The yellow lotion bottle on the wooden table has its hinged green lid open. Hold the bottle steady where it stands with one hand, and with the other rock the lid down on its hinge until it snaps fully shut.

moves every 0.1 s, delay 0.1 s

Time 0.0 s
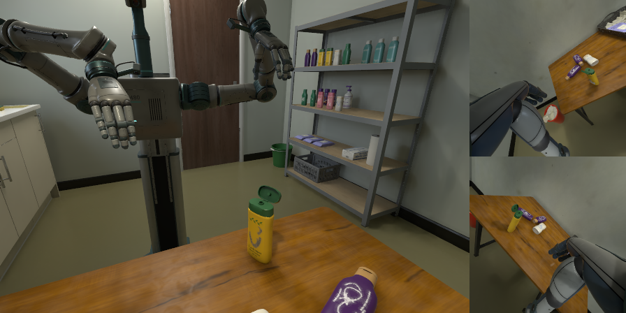C520 R435534377501600501559500419093t515490622i521603619m504605623r487605619l472601598e337478425 L523502435500600501442499581093t515510622i521397619m504395623r487394619l472398598e530516513

hold
Lt507496501i500497499m500499500
Lt534477501i501491496m500490498r500496499
Lt556447489i503477487m500481494r498486493l497496497
Lt551422469i505471479m500465482r497476485l494491493
Lt515414455i504474478m500470481r496471477l491485487
Lt485435462r497479481l492485485
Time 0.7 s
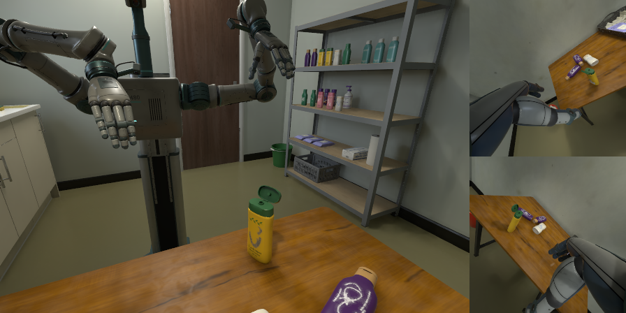C520 R435534377501600501559500419093t515490622i521603619m504605623r487605619l472601598e337478425 L523502435500600501442499581073t572462613i524375607m504374616r486380613l469394596e530516513

Lt479466481i501497497m501491492r498493494l495494494
Lt487490496m501497497r499499498l498498498
Lt494503506i501508508m500522516r500508508l499501501
Lt491511513i503512511m500576520r503551522l502522515
Lt484517515i502522516m501607487r507596502l511562515
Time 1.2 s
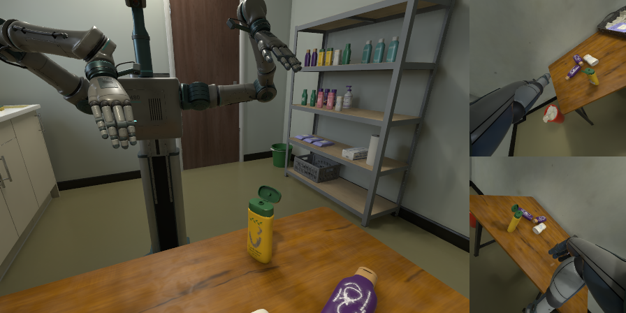C520 R435534377501600501559500419093t515490622i521603619m504605623r487605619l472601598e337478425 L523502435500600501442499581024t559400578i527364597m505358605r483363598l461382584e530516513

Lt477517512i502517512m501588457r508596471l517580490
Lt483511505i500511507m501543459r507559456l515564468
Li500507504r503519467l511529469
Lt497503500m500503491r501505483l506507485
Rt500501500i500499500m500499500r500499500l500499500 Lt499502502m500501493r500502491l503502493
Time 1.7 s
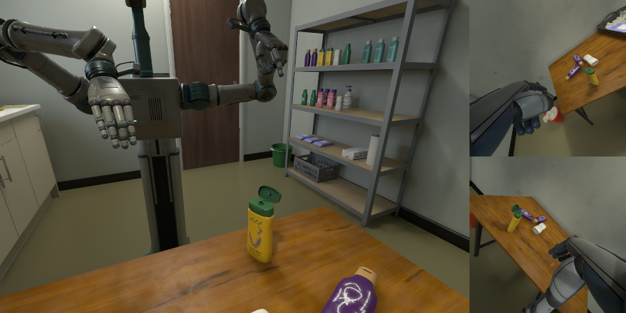C520 R435534377501600501559500419093t515490622i521603619m504605623r487605619l472601598e337478425 L522502435500600501442499581000t534420594i529386614m505470581r492472578l479469573e530516513

R505504499500501498500t500505500i500496501m500495500r500495500l500497502 L499503494t500502501l501501494
R513509497500504494500 L499508486501501500500t500501500i500501500r500501497l501500496
R522516494500506490500t500505500m500495500r500496500 L498513476501502500500l501500498
R529521492500508487500t500504500m500495500r500496500l500498501 L497517469501503501500l501500499
R532523491500509485500t500504500r500496500l500497502 L497519466501503501500
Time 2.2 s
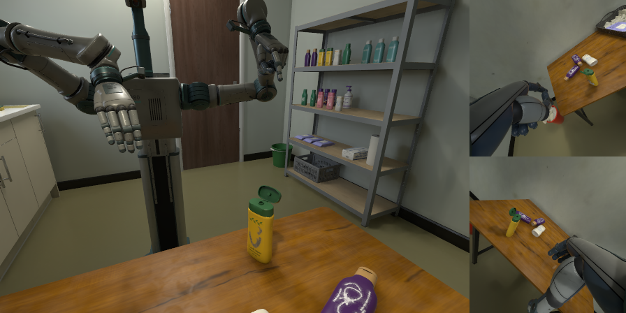C520 R440538376509600501554496416090t515495622i521600620m504600623r488600620l472599600e339480423 L522505429500600502443498582000t533422594i529390616m505471574r492474569l481471565e530515511

R531523492500510484500t500501500i500503499m500499500 L497519467501503501500
R530522493500510484500t500509501i500498501m500498500 L497518469501503500500
R529521493500509484500t500501500i500499501m500499500 L497518470501503500500
R527521493500509484500 L497518472501503501500
R526521494500510484500i500497501 L497518473501503501500
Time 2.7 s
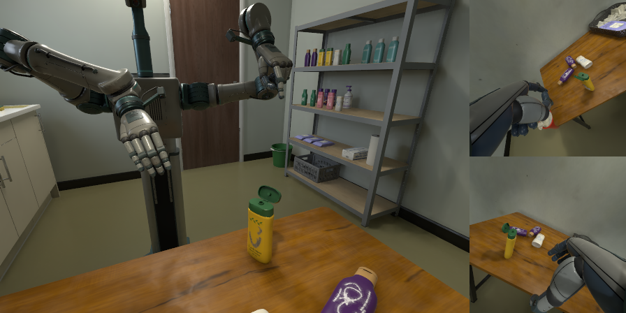C520 R458549373536593499536485408080t515502623i521599620m504596623r488596620l472596602e349487416 L521516412498600505448495585000t533422594i529390615m505471574r492474568l481472565e530513502

R525519494500510484500t500502500i500499500m500499500 L497516475500503501500
R524518494500510484500t501512500i500495501m500496500 L497515477500503501500
R522517494500510484500t500499500i500499500m500499500 L498515479501503500500
R521517495500510484500i500498501m500501500 L498514481501503500500
R520516495500510484500 L498514482501503501500e498503487
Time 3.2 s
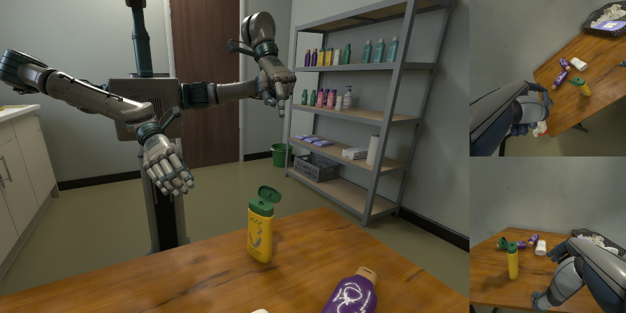C520 R472559370560579492513480403073t515506622i521595621m504594623r488596620l472595602e358500409 L520525399497600508453492588000t533422594i529390615m505471574r492474568l481472565e529512494

R519516496500510484500 L498513484501503501500
R518515496500510484500 L499513486501503501500
R517514496500510484500 L499512487501503501500
R515513497500510484500 L499512489501503500500
R514512497499510484500 L499511490501503500500
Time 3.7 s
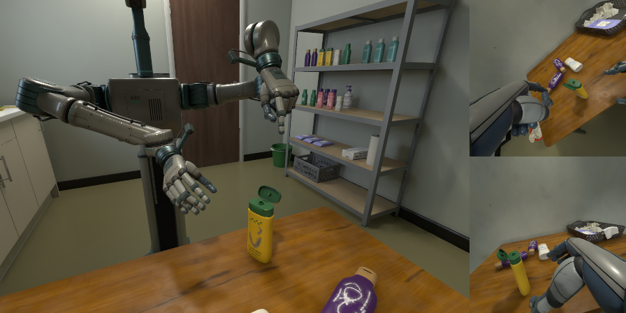C520 R483567367578559480489482402081t515500622i521595622m504595623r488596620l472595602e367517407 L520532390495599511458488590000t533422594i529390615m505471574r492474568l481472565e529513488

R513512497499509485500 L499510492501502501500
R512511498500509485500 L500510494501502501500
R509509498500509485500e517525505 L500509496501503501500
R507507498500508487500e514521506 L499507497501503500500
R505505499500506490500e512515505 L499505498501502500500e500503497
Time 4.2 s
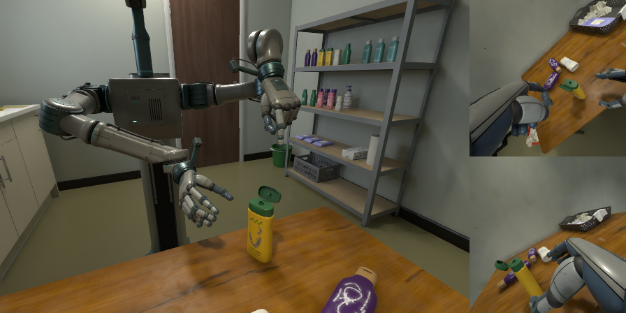C520 R490572365587536466468490406081t515500622i521595622m504596623r488596620l472595602e377530409 L520537386495599513463486592000t533422594i529390615m505471574r492474568l481472565e528513485

R504503499500505493500 L500504499
R502503499500503496500
R501501500 L501500500500501500500
Ri500501500
hold
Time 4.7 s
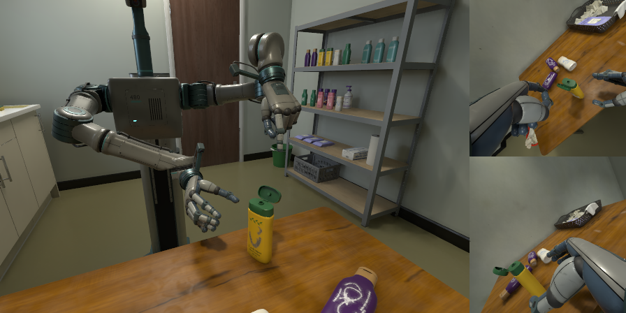C520 R492574364588526460460495409081t515500622i521595622m504596623r488596620l472595602e381535411 L520539386495599514466485593000t533422594i529390615m505471574r492474568l481472565e528514484

Rt500501500i500499500m500499500l500499500
R507502495t500504500i500495501m500495500r500496500l501496502 L500501499
R517505489i500497501l500498501 L500503498
R526509485t500504500i500493501m500495500r500496500 L500507497
R530511482t500504500i500491501m500495500r500496500l500497501 L501510496
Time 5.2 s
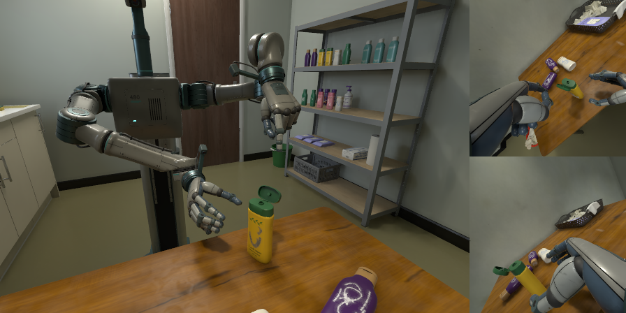C520 R495575362588526460460495409075t515502622i521592622m504592623r488593620l472593603e384536413 L519540385495599514466485593000t533422594i529390615m505471574r492474568l481472565e528514484

R529509483m500495500r500496500 L501512495
R525507487t500503500i500494500m500495500r500496500 L501513494
R517505491t500503500m500495500r500496500 L500514495500499500500
R510503495t500503500i500497500m500495500r500496500 L500514495
R504502498t500503500i500495500m500495500r500496500 L500515496
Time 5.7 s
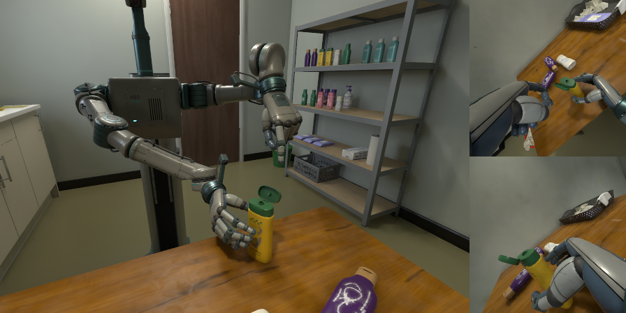C520 R509579355588526460460495409061t515507622i521581623m504584623r488588620l472590604e401543425 L520546383495599514465485592000t533422594i529390615m505471574r492474568l481472565e528516483

Rt500504500i500495500m500495500r500496500l500504498 L500515497
Rt500504500i500496500m500495500r500495500 L500514498
Rt500504500i500494500m500495500r500495500l500505498 L500513499500500501500
Rt500504500m500495500r500495500l500507497 L500512499
Rt500504500i500494500m500495500r500495500l500506497 L500511500
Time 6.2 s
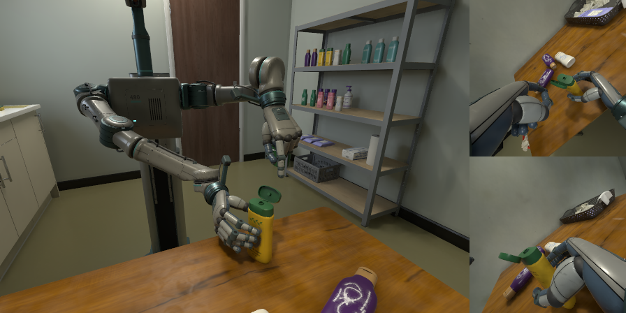C520 R510580355588526460460495409048t515513622i521575623m504577623r488581620l472594602e403544427 L520554381494599515465484592000t533422594i529390615m505471574r492474568l481472565e528517483

Ri500494500m500495500r500495500l500504498 L500508500
Rt500503500i500494500m500495500r500495500l500503498 L501505500
Ri500493500m500495500r500494500l500502499 L501503500
Rt500503500i500493499m500495500r500494500 L500501500
Rt500498500i500499500m500495500r500494500
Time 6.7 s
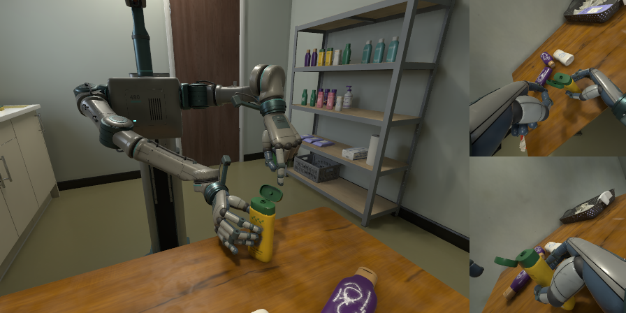C520 R510580355588526460460495409036t515517622i521566623m504569623r488573620l472601598e403544427 L520558381494599515465484592000t533422594i529390615m505471574r492474568l481472565e528518483

Rm500495500r500494500
Rm500495500r500494500
Rm500495500r500494500
Rt500503500i500497500m500499500r500492500
Rt500509499i500494499m500499499
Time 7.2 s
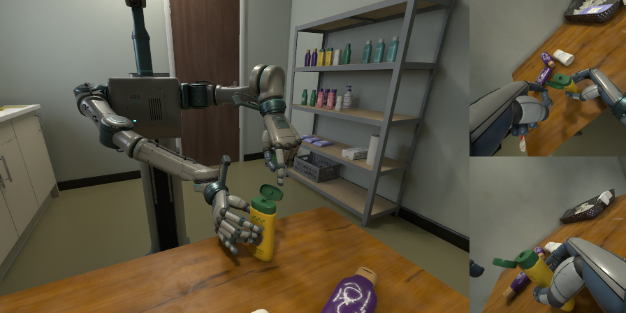C520 R510580355588526460460495409034t515514622i521566623m504562623r488563620l472601598e403544427 L520558381494599515465484592000t533422594i529390615m505471574r492474568l481472565e528518483

Rt501514497i500492498m500498498
Rt501516497i500492498m500496498r500497499
Rt501514497 L498501500
Rt500514497i499491498m500495498r500496498 L495502500500501499500
L491501497
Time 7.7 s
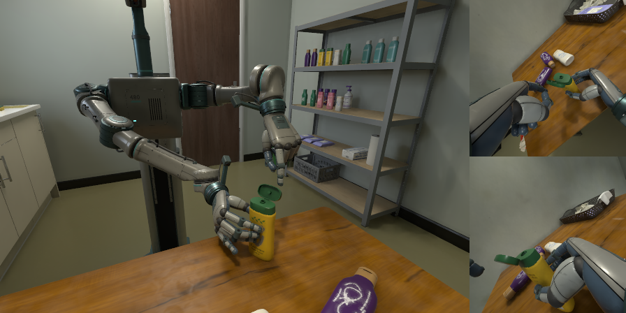C520 R510580355588526460460495409030t515517622i521563623m504562623r487558620l472601598e403544427 L520558381494599515465484592000t533422594i529390615m505471574r492474568l481472565e528518483

L489498492
Rm500496499r501498499 L487496487
L487495486e493499482
L487497487e494501485
L489500489
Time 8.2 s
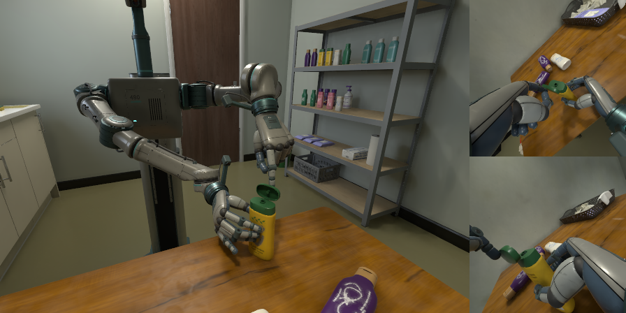C520 R510580355588526460460495409030t516518622i521563623m504561623r488558619l472601598e403544427 L514557376495599515466484593000t533422594i529390615m505471574r492474568l481472565e526517478

L491502490500500500500
L494503493
L495506495
L497511499
L499515502
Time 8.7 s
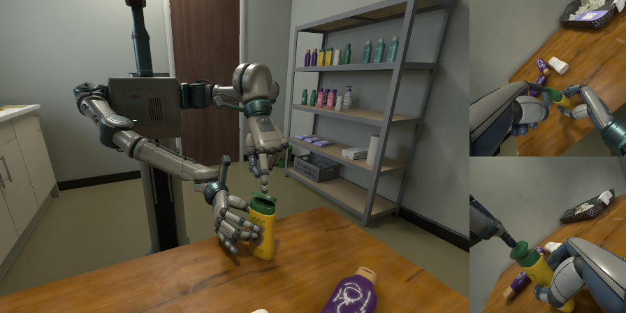C520 R510580355588526460460495409030t515518622i521563623m504561623r488558619l472601598e403544427 L510558372495599515466484593000t533422594i529390615m505471574r492474568l481472565e524517472

L500515503
L500514503
hold
R501500499 Li499502501
L501510501
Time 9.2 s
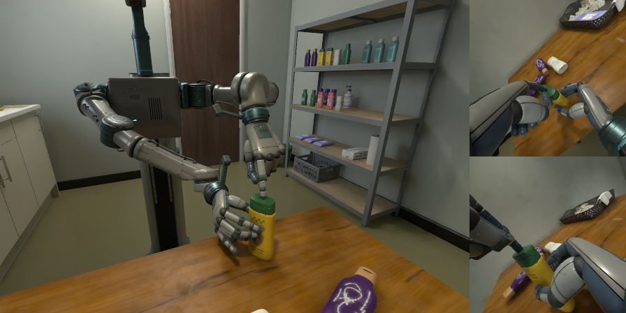C520 R510580355588526460459495409030t515518622i521563623m504562623r488559619l472601598e403544427 L509561372495599512466487593000t533422594i529387614m505471574r492474568l481472565e525519474

hold
Rt500507499i500495499m500497499r500499500 L501503500
Rt501500500i501500500m500499500r500499500 L501492500i500503502
Rt500498500i500502500m500502500r500502500 L501478501i500503502e497494495
Rt500496500i500505500m500505500r500504500 L499464503i500503502e497491496
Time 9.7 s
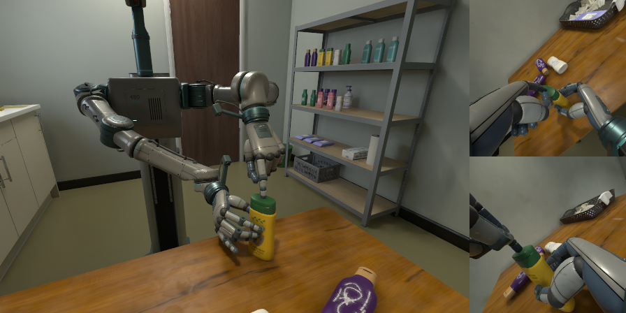C520 R510580355588526460460495409031t515517622i521563623m504562623r488559620l472601598e403544427 L510560372495599513466486593000t533422594i529388615m505471574r492474568l481472565e525518474

R496500502t500491500i499514500m500517500r500517500 L496459509i500501500e498487498
R490500505t500483500i500526500m500529500r500526501 L495459515e501488505
R481499509t500482500i500525499m500525500r500525501 L494463520
R471497515t500491500i500517498m500517499r500517500 L492467524
R464492519t500499500i500507499r500512499e454487473 L492473525
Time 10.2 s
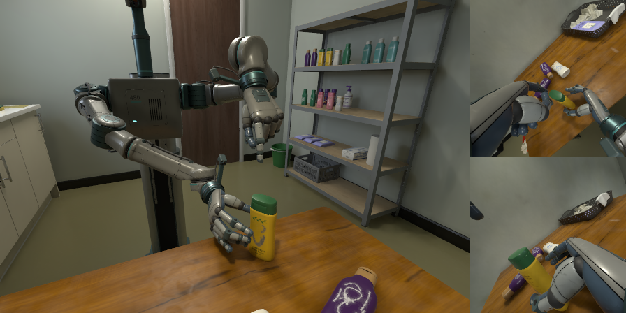C520 R506580357588526460459495409074t515500622i521588623m503589624r488584621l472601598e397542421 L507541378495599514466485593000t533422594i529390616m505471574r492474568l481472565e525513476

R460488520t500503500 L492480524
R462485519 L494486520
R465484518 L495492514
R473485514 L497496508
R483489509 L499499503
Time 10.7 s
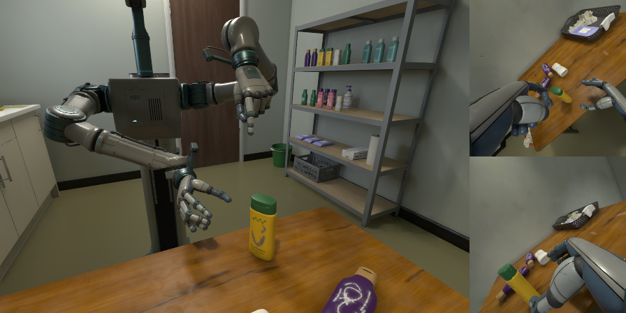C520 R485573366588526460460495409081t515500622i521595622m503596623r488596620l472601598e375533409 L503530389495599514466485593000t533422594i529390616m505471574r492474568l481472565e527510482

R491494505
Rl500499501
Rl500497502
Rl500495503 L500500500
R500500500l500495503
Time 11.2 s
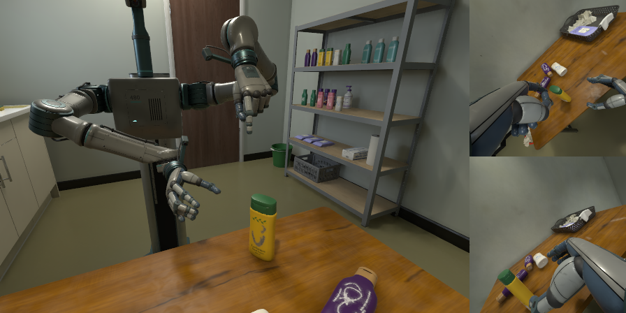C520 R480569368588526460460495409081t515500622i521595622m503596623r488596620l472600599e370529407 L503530390495599515466484593000t533422594i529390616m505471574r492474568l481472565e527509483

hold
hold
hold
hold
hold
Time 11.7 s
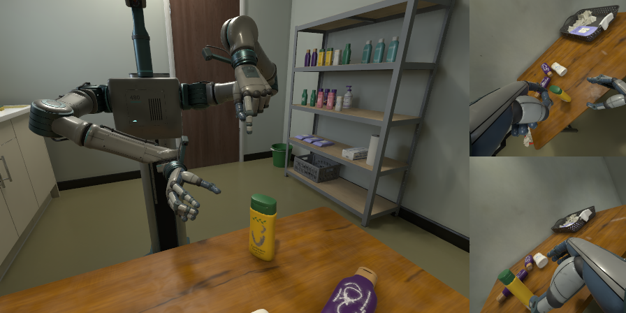C520 R480569368588526460460495409081t515500622i521595622m503596623r488596620l472595602e370529407 L503530390495599515466484593000t533422594i529390616m505471574r492474568l481472565e527509483

hold
hold
hold
hold
hold
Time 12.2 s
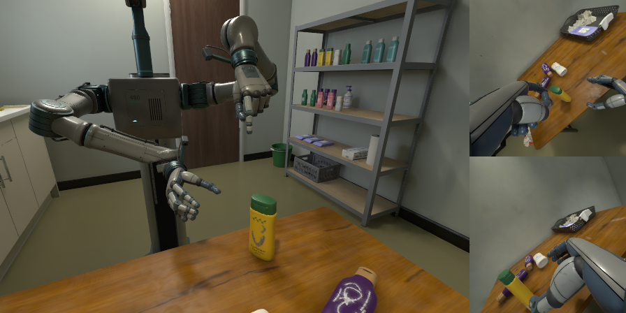C520 R480569368588526460460495409081t515500622i521595622m503596623r488596620l472595602e370530407 L503530390495599515466484593000t533422594i529390616m505471574r492474568l481472565e527509483

done
